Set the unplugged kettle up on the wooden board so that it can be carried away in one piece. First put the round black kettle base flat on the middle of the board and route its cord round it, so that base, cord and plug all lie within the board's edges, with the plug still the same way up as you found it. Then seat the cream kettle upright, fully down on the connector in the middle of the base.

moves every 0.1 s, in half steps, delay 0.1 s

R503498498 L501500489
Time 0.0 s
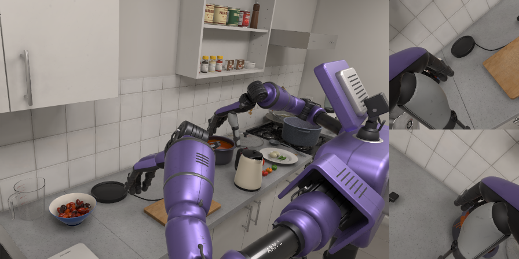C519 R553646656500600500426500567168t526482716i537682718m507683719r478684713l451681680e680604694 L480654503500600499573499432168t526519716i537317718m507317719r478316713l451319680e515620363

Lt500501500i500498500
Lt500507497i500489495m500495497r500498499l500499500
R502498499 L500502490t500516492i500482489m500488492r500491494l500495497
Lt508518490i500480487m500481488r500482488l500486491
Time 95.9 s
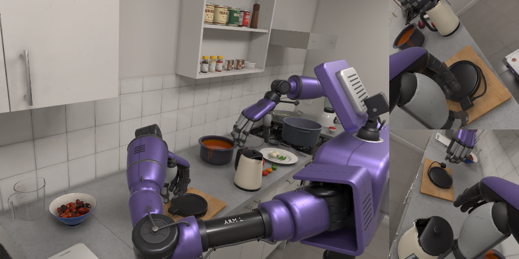C519 R595645651500600500412500452165t526486717i537677719m507678720r478679713l452676683e742573695 L490676547499600498439497421058t526460717i537376719m507375719r478375713l452371691e488631413

R503532498e475512507 L462456418502508496500
R503546498t500502500i500498500m500498499r500498500l499500500e476516508 L463462412499508496500
R503556498t500505501i499496501m500499500e476524511 L462468408498508497500
R503560498t500502500i500496500m500498500r500498500l500498501e476524511 L464474407496508498500
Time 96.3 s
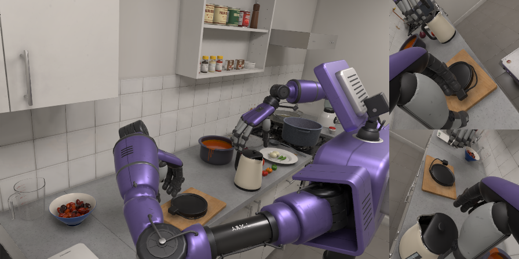C519 R595653650500600500412500452162t526488718i537676719m507676719r478678713l451675683e742575695 L482666529500600503433502425059t526460717i537376719m507375719r478375713l452371691e492627399

R503558498t500505501i500496501m500498500r500497500 L466476406493508498500
R503554498t500514503i500493502m500495501r500495500l500499501 L467476407492508499500e502488493
R502548499t500501500i499500500m500499500 L470478417493508500500
R503540498t500507501i500495500m500498500r500497500 L477482430494506499500
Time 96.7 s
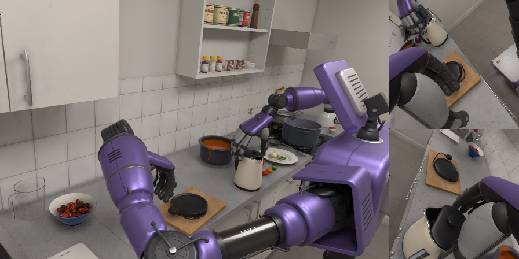C519 R595666650501600500412500452147t526498720i537669721m507673720r478673713l452672685e741579697 L475661509500600503429502430059t526460717i537376719m507375719r478375713l452371691e498623387

R503530498t500493498i500503499m500498500l500501499 L484490449494504499500
R503516498t500497500i500502500m500499500l500500501 L489494469
R503506498t500512501i500494501m500495500l500500501 L495498484493502500500
Rt500499499i500499500m500498500l500504498
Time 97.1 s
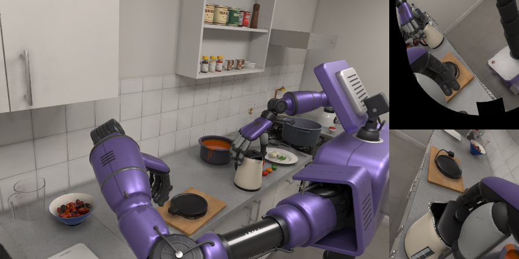C519 R595672650500600500412500452152t526493719i537671720m507672720r478671713l452672685e740582698 L471659500501600502427502432059t526461717i537376719m507375719r478375713l452371691e501621381

R502498499t500497498i500501499l499503499
Rt500495499i500502499m500498500r500494500l499499501
Rt501514502i500492501m500494500r500493500l500494503
Rt500505500i500495500m500494500
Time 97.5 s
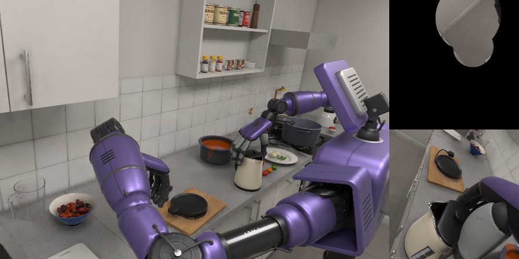C519 R595672650500600500412500452141t526499719i537667720m507667720r478666713l452668687e740582698 L471659500501600500427501432059t526461717i537376719m507375719r478375713l452371691e500621383

Rt500505498i500491499m500489499r500490500l500492503
Rt499501498i500494499m500488500r500488500l500491503
Rt500507499i500491499m500488500r500488500l500493503
Rt500511500i500501500m500489500r500489500l500490502
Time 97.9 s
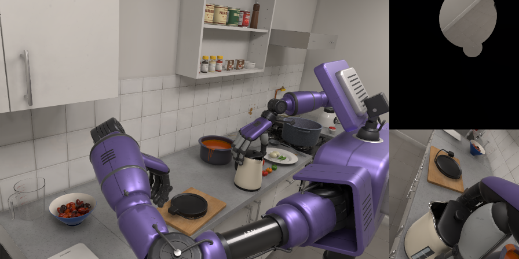C519 R595672650500600500412500452125t526505718i536658719m507654719r478655713l452659690e740582698 L471659500501600500427500432059t526461717i537376719m507375719r478375713l452371691e500621383

Rt500511500m500500499r500495500l500492501
Ri500494501m500498500r500499500l500497500
Rt501523500i500484500m500493499
Rt502537498i500476500m500487499
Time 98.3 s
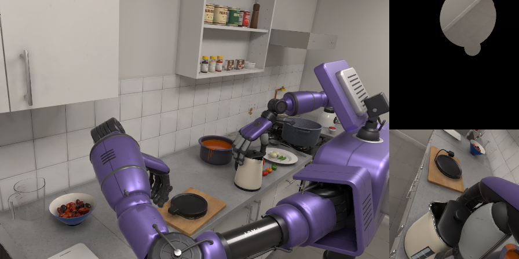C519 R595673650500600500412500452116t526512718i537657720m507652719r478649713l452652691e740582698 L471659500501600500427500432059t526461717i537376719m507375719r478375713l452371691e500621383

Rt502539497
Rt502541496i499475499m500486498r500497500l500497500
hold
hold
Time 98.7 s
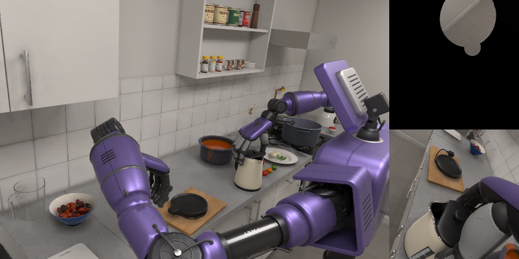C519 R595673650500600500412500452114t526513718i537656720m507650719r478648713l452651691e740582698 L471659500501600500427500432059t526461717i537376719m507375719r478375713l452371691e500621383

hold
R502492499
R500484497
R499470496e480490500
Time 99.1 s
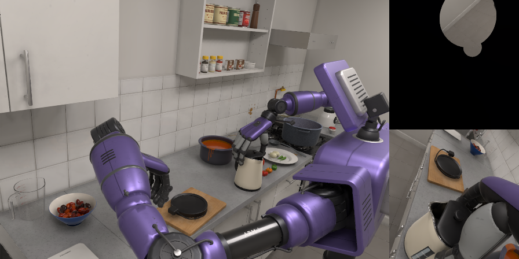C519 R595672650500600500412500452114t526513718i537655719m507650719r478646713l452650691e740582698 L471659500501600500427500432059t526461717i537376719m507375719r478375713l452371691e500621383

R497452492
R489436486
R477422477
R463424468e438466495
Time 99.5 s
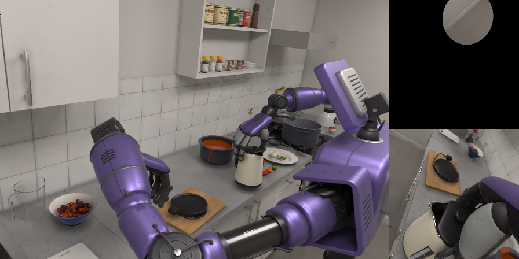C519 R593664649500600500412500452113t526513718i537655720m506650719r478646713l452650691e739579697 L471659500501600500427500432059t526461717i537376719m507375719r478375713l452371691e500621383

R453432458e424462493
R446450448e410466491
R436462443e404470490
R430478438e397478488
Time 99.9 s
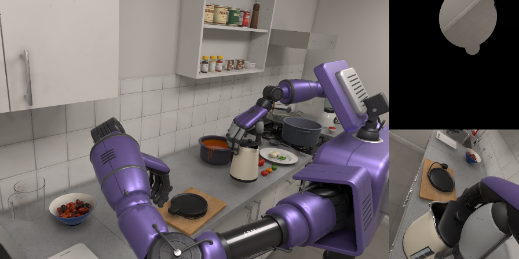C519 R582653639502600500412501452113t526513718i537655720m506650719r478646713l452650691e727570695 L471659500501600500427500432059t526461717i537376719m507375719r478375713l452371691e500621383

R427486435e398482485
R428490432e398488482
R426488433e400492478
R426488433e403494476
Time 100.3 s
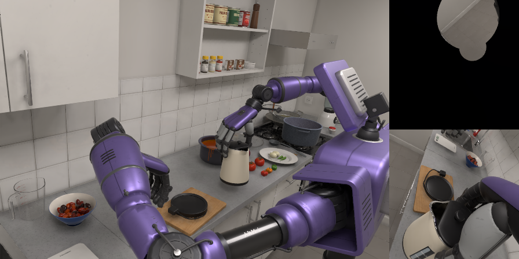C519 R566652625503600500413503452113t526513718i537655720m506650719r478646713l452650691e706562690 L471659500501600500427500432059t526461717i537376719m507375719r478375713l452371691e500621383

R427490435e407498473
R426488433e407502470
R427490435e407506468
R425488434e409510466
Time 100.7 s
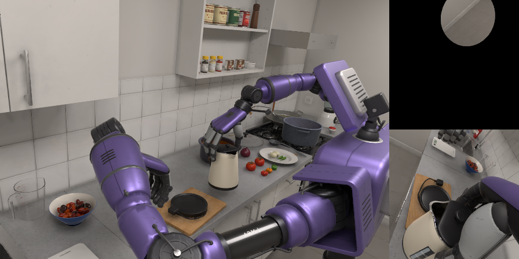C519 R549652611503600500413503451113t526513718i537655720m506650719r478646713l452650691e686557681 L471659500501600500427500432059t526461717i537376719m507375719r478375713l452371691e500621383

R425488434e412512464
R425488434e414514460
R427488435e416520459
R427488437e418524459
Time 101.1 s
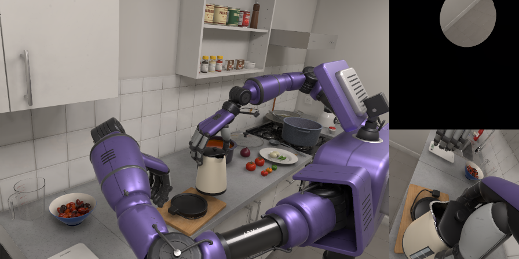C519 R532652597504600500413503451113t526513718i537655720m506650719r478646713l452650691e667556671 L471659500501600500427500432059t526461717i537376719m507375719r478375713l452371691e500621383

R428492439e422524457
R436498443e430528461
R447504450e440532468
R459508463e453534478
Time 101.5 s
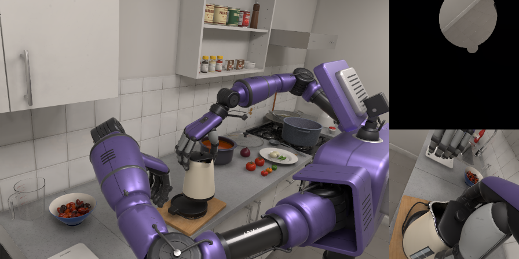C519 R517654583504600500413503451113t526513718i537655720m506650719r478646713l452650691e650557659 L471659499501600500427500432059t526461717i537376719m507375719r478375713l452371691e500621383

R471510475e465534487
R482506486e475532497
R491500492e484528502
Re489524506
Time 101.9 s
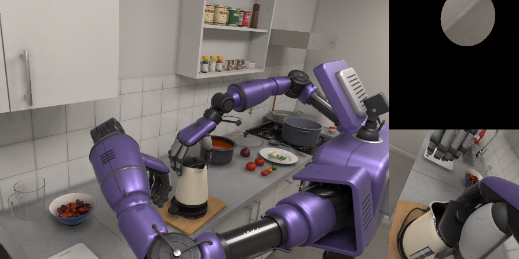C519 R510658578502600500413502451113t526513718i537655720m506650719r478646713l452650691e642560653 L471659500501600500427500432059t526461717i537376719m507375719r478375713l452371691e500621383

hold
Rt501541496m502487499
R503488498
R502490499
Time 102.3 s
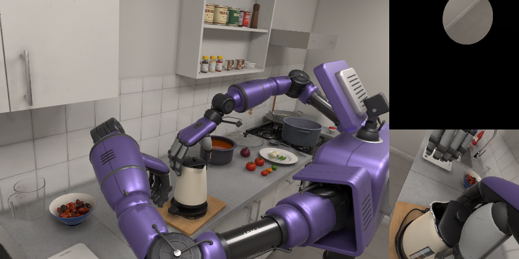C519 R510658578500600500412500452113t526513718i537655720m507650719r478646713l452650691e643559653 L471659500501600500427501432059t526461717i537376719m507375719r478375713l452371691e500621383

R502492499
R502494499
R500498497
R500502497
